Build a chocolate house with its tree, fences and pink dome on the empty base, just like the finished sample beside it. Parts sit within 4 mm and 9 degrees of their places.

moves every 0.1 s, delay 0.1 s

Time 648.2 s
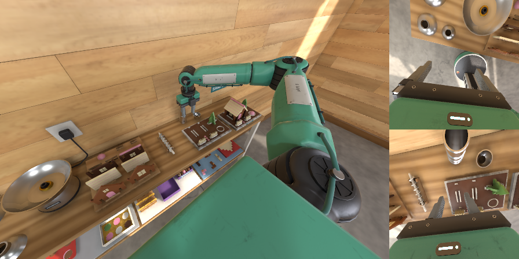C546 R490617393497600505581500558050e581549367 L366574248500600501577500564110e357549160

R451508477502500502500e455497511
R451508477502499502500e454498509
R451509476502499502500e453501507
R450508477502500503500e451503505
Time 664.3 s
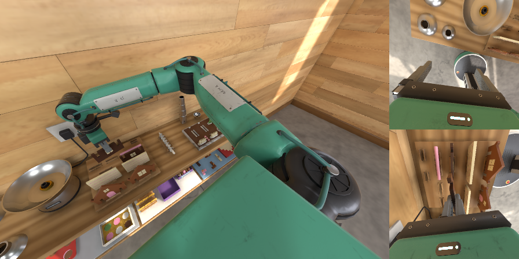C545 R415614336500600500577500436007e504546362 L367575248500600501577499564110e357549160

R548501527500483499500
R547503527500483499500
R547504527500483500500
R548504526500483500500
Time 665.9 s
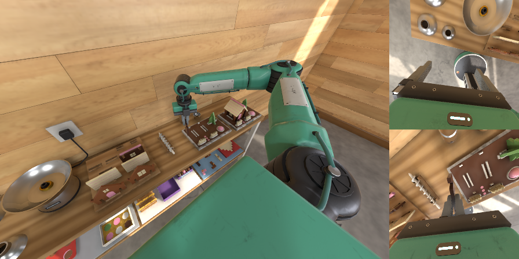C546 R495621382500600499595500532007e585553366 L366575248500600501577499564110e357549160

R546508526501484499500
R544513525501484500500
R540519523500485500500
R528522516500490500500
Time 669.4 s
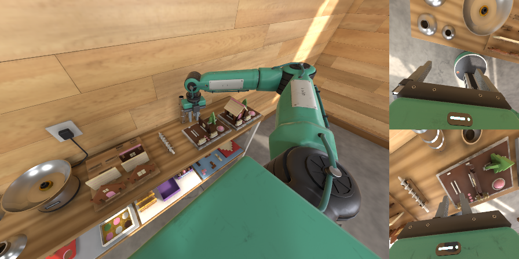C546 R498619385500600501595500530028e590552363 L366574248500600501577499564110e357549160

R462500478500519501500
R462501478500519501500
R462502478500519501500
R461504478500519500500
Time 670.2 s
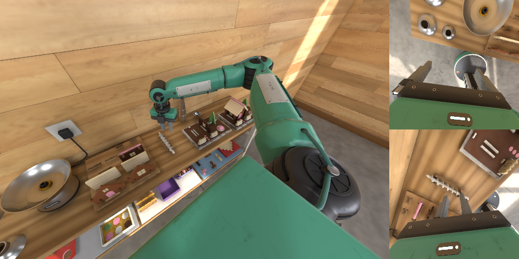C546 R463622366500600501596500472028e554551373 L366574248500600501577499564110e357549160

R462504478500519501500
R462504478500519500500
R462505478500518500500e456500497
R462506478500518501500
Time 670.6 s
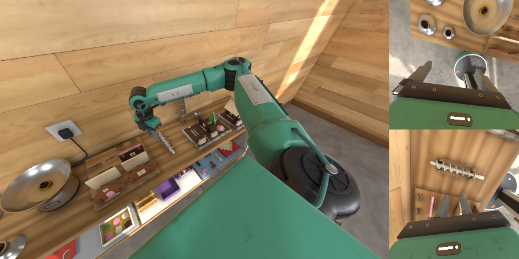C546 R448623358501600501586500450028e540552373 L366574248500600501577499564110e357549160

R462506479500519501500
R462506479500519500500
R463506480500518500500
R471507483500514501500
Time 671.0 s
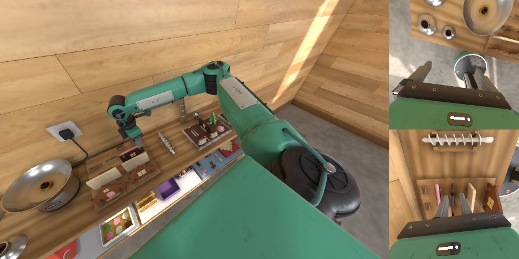C546 R429628348501600501567500426028e517554368 L367575248500600501577499564110e357549160

R481507488500510501500
R491504494500505501500
hold
hold
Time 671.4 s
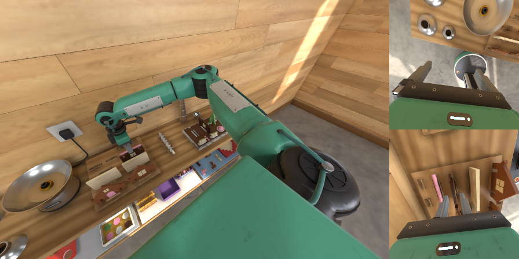C546 R424630345501600501560500420028e512556367 L367575248500600501577499564110e357549160

hold
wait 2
R502499500
R503499501
hold
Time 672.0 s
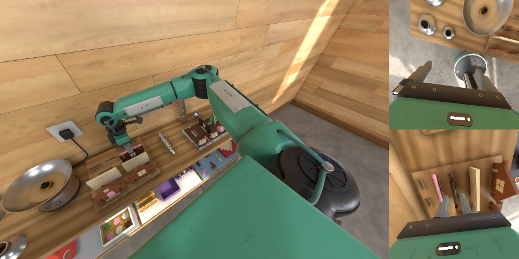C546 R424630345500600501560500420028e512556367 L367575248500600501577499564110e357549160

hold
hold
R501509500
R501519500499500500500
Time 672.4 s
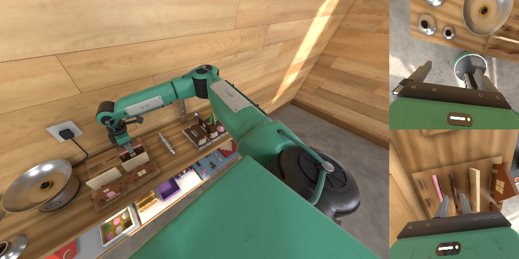C546 R424630345500600501560500420028e512556367 L367575248500600501577499564110e357549160

R501523500
R501518500
R501510500
hold
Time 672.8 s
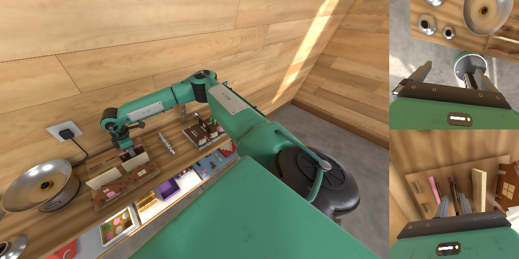C546 R424639345501600500560500420028e511561366 L367575248500600501577499564110e357549160

hold
R502499500500500500479
hold
hold
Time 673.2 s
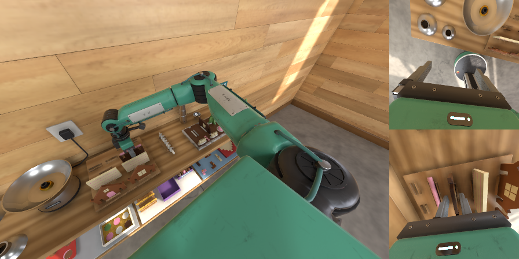C545 R424639345501600500560500420017e511561366 L367575248500600501577499564110e357549160

hold
R501497499
R501486500500500500497
R503473501500499500500
R511461505500495501500e512476504
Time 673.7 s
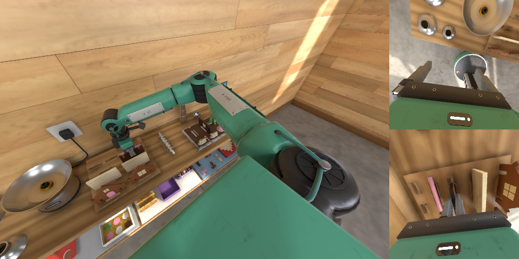C546 R424636345501600500560500420007e512558367 L367575248500600501577499564110e357549160

R520457508500490500500e520475506
R527463513500486500500
R532476515500483500500
R534487517500482500500
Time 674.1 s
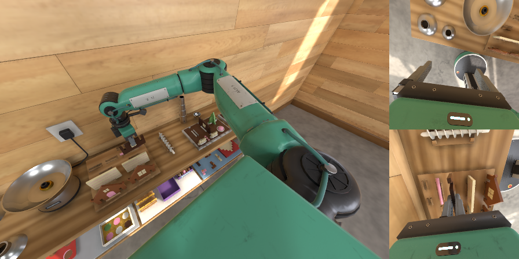C545 R431621349500600500570500428007e520551369 L367574248500600501577499564110e357549160

R534493517500481500500
R534497516500481500500
R535499516500481500500
R534502516500482500500
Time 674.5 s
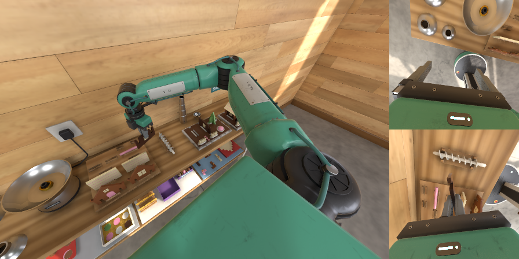C546 R445618356500600500587500451007e536550372 L366575248500600501577499564110e357549160

R534504517500482500500e531500501
R534506517500481499500e531501500
R535506516500481499500
R535507516500482500500
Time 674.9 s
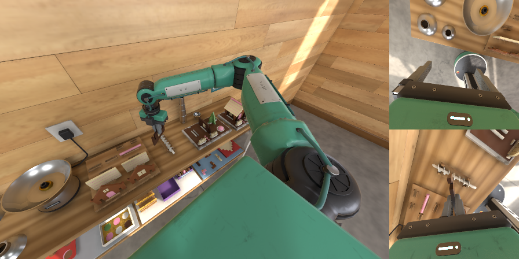C546 R461619364500600500598499480007e554551373 L366574248500600501577499564110e357549160

R534507516500482500500
R534508516500481500500
R534508516500481500500
R534507517500482500500e529503494
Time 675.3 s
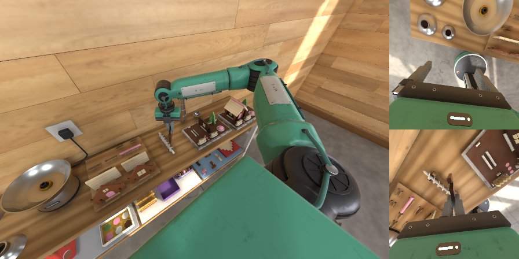C546 R475623371500600499600500507007e569553371 L366574248500600501577499564110e357549160

R534507517501482499500e528500493
R534508516501481500500
R533509516500481500500
R533508516500482500500
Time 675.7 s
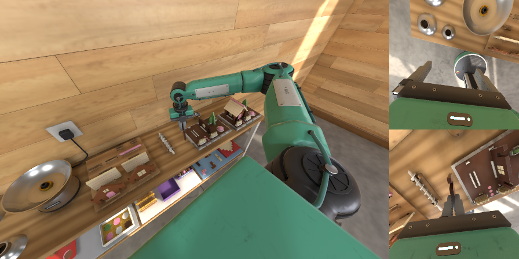C546 R489627378500600500594500534007e582555367 L366574248500600501577499564110e357549160

R533510515500482499500
R527509512500485499500
R518508509500490500500
R509505504500495500500
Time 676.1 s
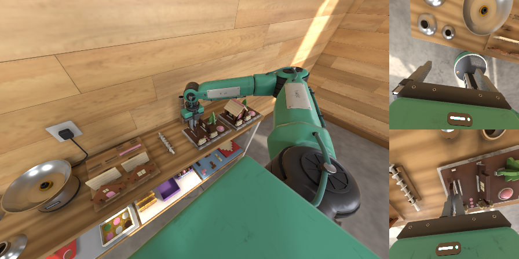C546 R501631383501600499584500554007e589557364 L366574248500600501577499564110e357549160

R503501501
hold
hold
hold
hold
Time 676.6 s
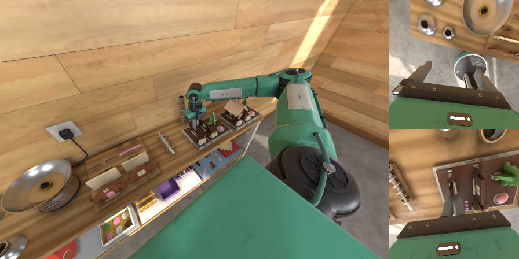C546 R503632385501600499582500557007e590557363 L366574248500600501577499564110e357549160

hold
R500499498
hold
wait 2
R500504500501500501500
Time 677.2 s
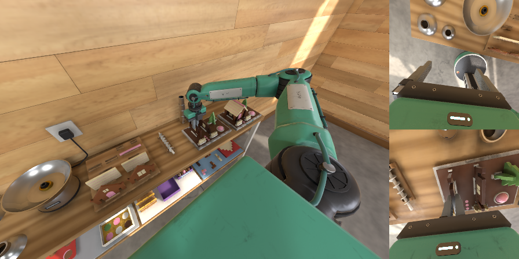C546 R503632384501600499582500557007e590557363 L366574248500600501577499564110e357549160

R499509500
R500510500
R500508500
R500505499
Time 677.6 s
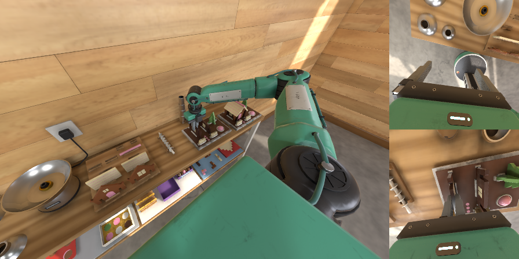C546 R502636385500600500582500557007e590558364 L366574248500600501577499564110e357549160

R501503499500500500513
R501501499
hold
hold
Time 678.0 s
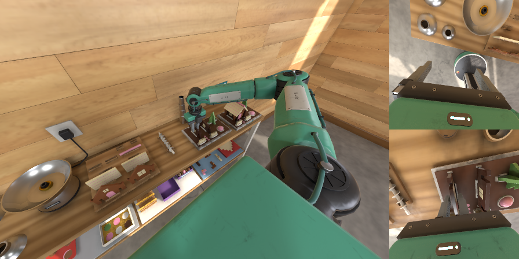C546 R502638385500600500582500557020e590559364 L366574248500600501577499564110e357549160

R500496499
R500486499
R499474498e501490499
R492465490500504500500
R482462481500509500500
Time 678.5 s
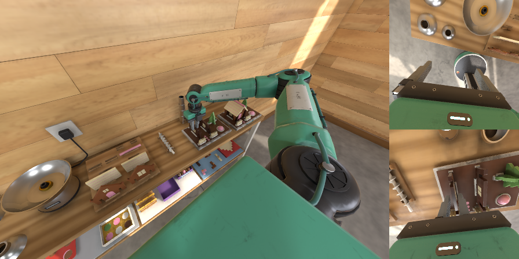C546 R502632384500600500582500557020e590557363 L366574248500600501577500564110e357549160

R473470471500514500500
R467480466500517500508
R464487463500519500500
R464490462500519500500e461490512
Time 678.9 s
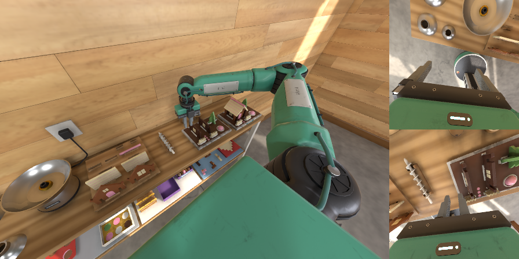C546 R489618372500600500593500538028e579552368 L366574248500600501577499564110e357549160

R465494463499519500500
R465495462499519500500
R465497463500519500500
R464498463500519501500
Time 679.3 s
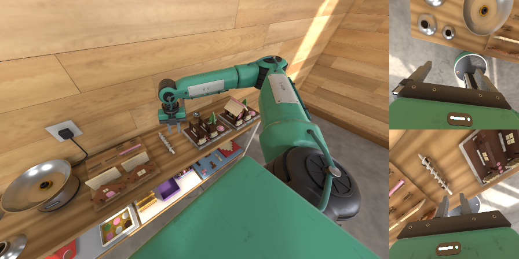C546 R476616358501600500599499514028e567549371 L366574248500600501577499564110e357549160

R464499463500519501500
R465500463499519501500e450496501
R465500463499519501500
R465500463500519501500
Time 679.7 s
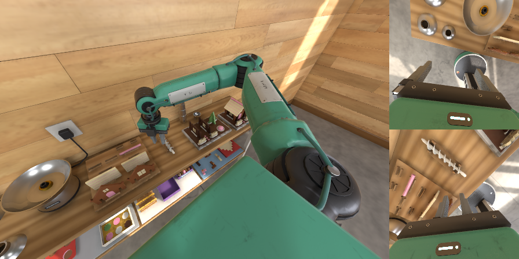C546 R460616342501600500599499486028e546548373 L366574248500600501577499564110e357549160

R465500463500519500500
R465500464500519500500
R465500464500519501500e451498488
R465500463500518501500e453498486
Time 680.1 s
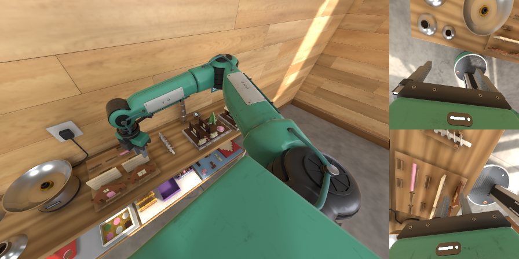C546 R444617327501600501591499459028e525548370 L366575248500600501577499564110e357549160

R466500463499518501500e452499482
R466501463499519500500e453502480
R465502464500519500500
R466503465500518501500
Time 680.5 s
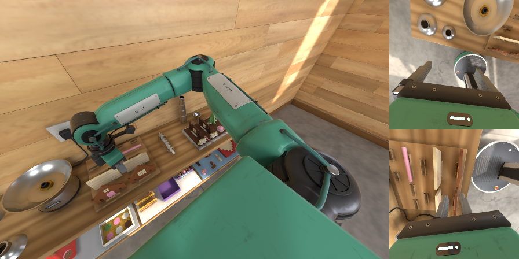C545 R429617311501600500577499436028e504547363 L367574248500600501577499564110e357549160

R473504471500515501500
R482504480500510501500
R492503490500505501500
hold
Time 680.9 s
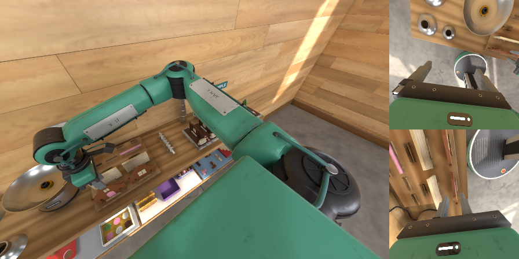C545 R416620299501600501560500420028e489549354 L367574248500600501577499564110e357549161

hold
R501499500500500500500
R501499500
R501501500
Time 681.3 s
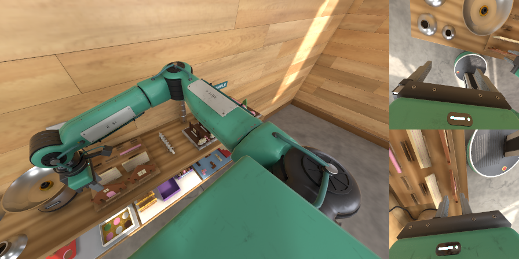C545 R416620299500600501560500420028e489549353 L367574248500600501577499564110e357549160

R501511500
R501522500
R501525500499500500500
R501521500
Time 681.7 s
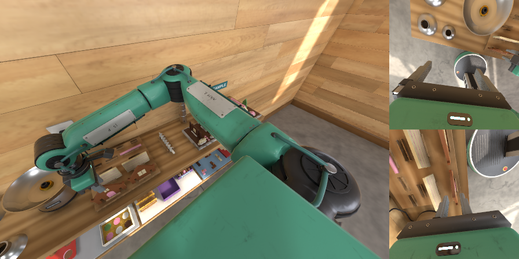C545 R416625299501600501560500420028e488552353 L367574248500600501577499564110e357549161

R501512500
hold
hold
R502499499500500500479
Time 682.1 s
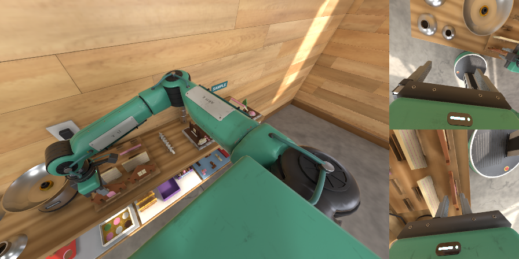C545 R416631299501600500560499420028e488556353 L367574248500600501577499564110e357549160

hold
hold
hold
R501497500
R501486500500500500497
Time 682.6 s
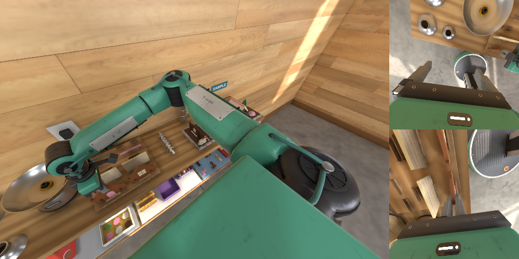C545 R416631299501600500560499420007e488556353 L367574248500600501577499564110e357549160

R502472501500500500505
R505458503
R509450506
R515449512
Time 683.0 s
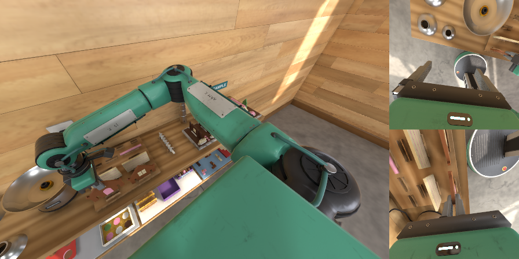C545 R417618300501600500560499420007e491547355 L367574248500600501577499564110e357549160

R522454518e526473512
R531466526
R538478531
R542490534
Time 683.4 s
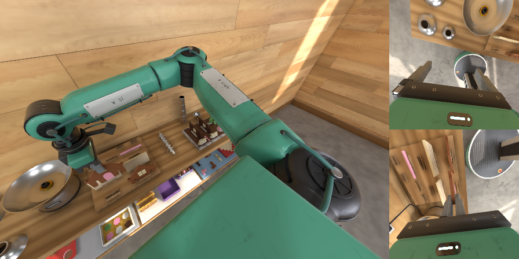C545 R425602307500600500560499420007e501539360 L367575248500600501577499564110e357549161

R543498534
R543503534501501499500
R543505535
R543505535e552504511
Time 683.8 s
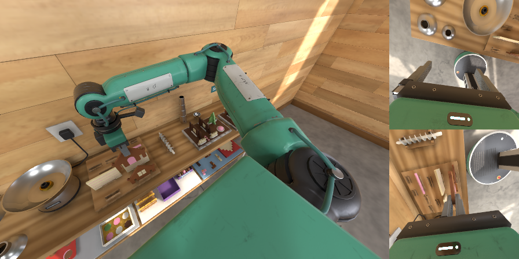C546 R442600321501600500559499419007e522540368 L367575248500600501577499564110e357549160

R544505534
R544504534
R543504535
R542504535
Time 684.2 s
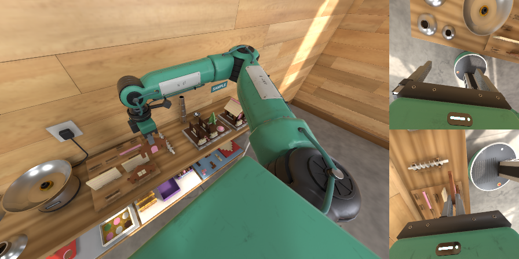C546 R463603338501600500559499419007e551544372 L366575248500600501577499564110e357549160

R543505534e552506495
R543505534
R543504535501501500500
R543504535
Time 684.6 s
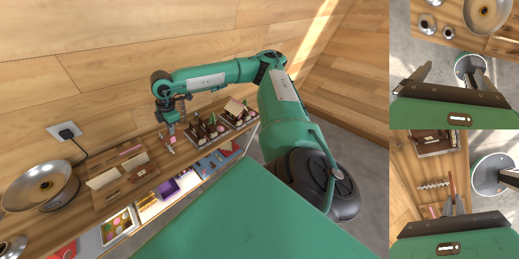C546 R481605352501600500559499419007e574547369 L366574248500600501577499564110e357549160

R543504535
R542504534
R542505534
R542506534e535506482
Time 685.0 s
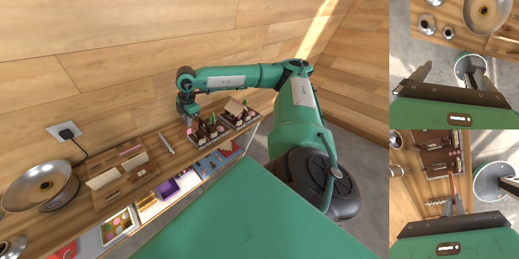C546 R496607366501600500558499419007e589551364 L366574248500600501577499564110e357549160

R541507533500501499500e531505483
R532508526e520505488
R522508518
R511505509
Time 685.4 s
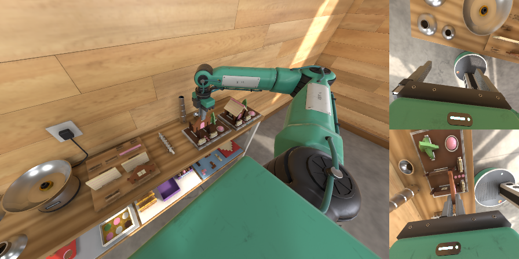C546 R513611379501600499558499418007e602554357 L366574248500600501577499564110e357549160

hold
R500499499
hold
R501500498
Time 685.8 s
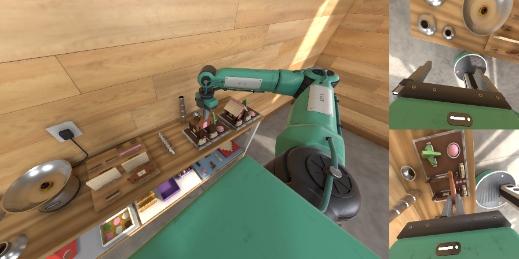C546 R516612382502600500558499418007e604555356 L366575248500600501577499564110e357549160

R500504498
R499508498500500501500
R498511498
R500512499
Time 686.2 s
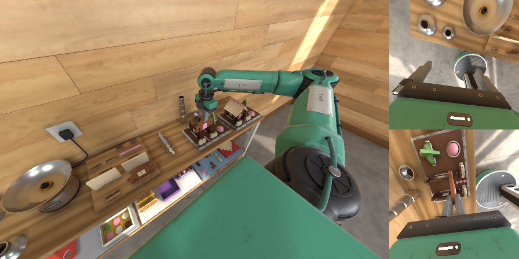C546 R515616381501600499558499418007e604555356 L366575248500600501577499564110e357549160

R501515499
R501519499
R501521499
R500520499
